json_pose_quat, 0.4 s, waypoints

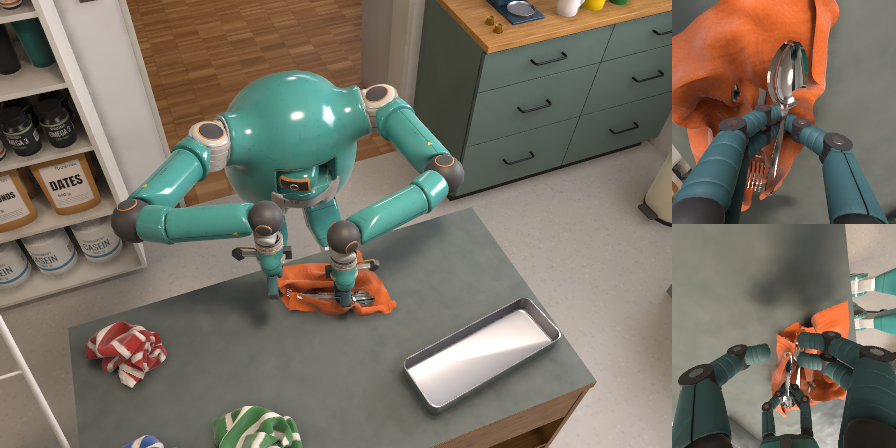R 465 -169 964, -1 0 -100, -97 25 1, 26, tips 0 -22 130, 12 21 131, -12 21 130. L 507 -15 890, 0 0 -100, 98 -18 0, 0, tips 0 5 144, 12 -4 146, -12 -4 146. Base. Camera 1274 -280 2101, -62 20 -76, 32 95 -1
{"right": {"position": [0.465, -0.169, 0.964], "rotation": [0.005, 0.611, -0.792, -0.005], "gripper": 0.026, "thumb": [0.000, -0.022, 0.130], "index": [0.012, 0.021, 0.131], "middle": [-0.012, 0.021, 0.130]}, "left": {"position": [0.507, -0.015, 0.890], "rotation": [0.002, -0.769, -0.639, 0.000], "gripper": 0.000, "thumb": [0.000, 0.005, 0.144], "index": [0.012, -0.004, 0.146], "middle": [-0.012, -0.004, 0.146]}, "base": [0.000, 0.000, 0.000]}

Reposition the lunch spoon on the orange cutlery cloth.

{"right": {"middle": [-0.012, 0.021, 0.131]}, "left": {"position": [0.510, -0.005, 0.894], "thumb": [0.000, -0.005, 0.140], "index": [0.012, 0.004, 0.142], "middle": [-0.012, 0.003, 0.143]}}
